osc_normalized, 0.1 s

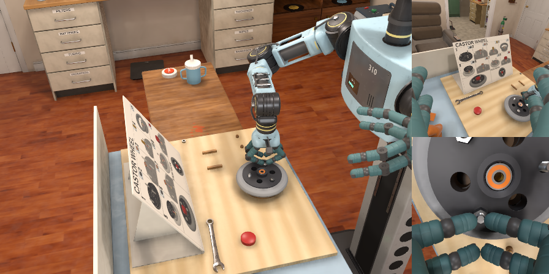R 372 -55 56, -1 0 -100, 98 -18 -1, 6, tips 19 -10 109, 19 11 109, -19 8 109, -19 -8 109. L 334 346 445, 78 -56 -27, -55 -83 11, 112, tips 19 66 131, 19 -66 131, -19 -66 131, -19 66 131. Base. Camera 721 883 942, -14 -78 -62, -98 21 -4

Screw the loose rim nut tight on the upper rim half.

[0.000, 0.000, 0.000, 0.000, 0.001, -0.014, 0.91, 0.000, 0.012, -0.005, 0.000, -0.019, -0.010, 0.000, -0.002, -0.009, 0.000, 0.002, -0.009, 0.000, 0.000, 0.000, 0.000, 0.000, 0.000, -1.00, 0.000, 0.000, 0.000, 0.000, 0.000, 0.000, 0.000, 0.000, 0.000, 0.000, 0.000, 0.000, 0.000, 0.000, 0.000]
